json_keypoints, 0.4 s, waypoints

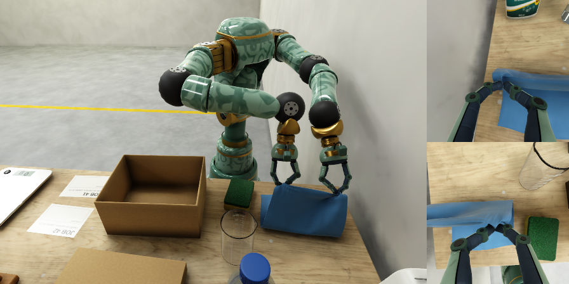R 459 -286 106, 28 -28 -92, -72 -69 -1, 0, tips 0 -8 93, 0 -1 95. L 549 -199 105, 61 -34 -72, -65 -73 -21, 0, tips 0 11 94, 0 2 95. Camera 681 -649 490, -66 51 -55, 62 78 -2
{"right": {"points": [425.9, -252.8, 216.1, 466.1, -279.2, 105.8, 451.7, -293.0, 105.6], "thumb": [0.0, -7.9, 93.0], "index": [0.0, -1.5, 94.7]}, "left": {"points": [476.4, -158.8, 191.2, 542.8, -206.4, 102.7, 555.8, -191.8, 106.9], "thumb": [0.0, 11.3, 94.1], "index": [0.0, 1.6, 94.5]}}

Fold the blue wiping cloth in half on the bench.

{"right": {"points": [404.4, -230.1, 188.4, 445.3, -257.5, 78.5, 430.9, -271.3, 78.4], "thumb": [0.0, 22.7, 66.8], "index": [0.0, -34.4, 41.0]}, "left": {"points": [473.9, -147.7, 180.8, 521.8, -184.0, 76.4, 535.5, -169.8, 79.7], "thumb": [0.0, -22.2, 65.0], "index": [0.0, 34.4, 42.2]}}
